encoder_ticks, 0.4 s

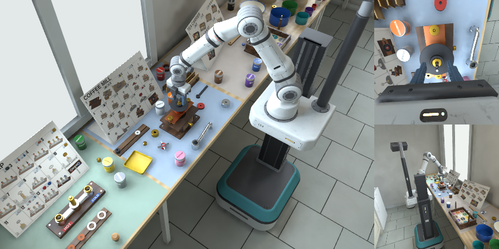R joints 58 29 108 0 43 121, 323 -430 181, 0 0 -100, -1 100 0, 48. Torso joints 595. Base. Camera 1214 266 1410, -50 -37 -78, -59 81 0
2713,2373,3281,2047,2540,3427,48,595,0,0,2048

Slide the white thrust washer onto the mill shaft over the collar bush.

2687,2403,3157,2047,2630,3459,40,595,0,0,2048
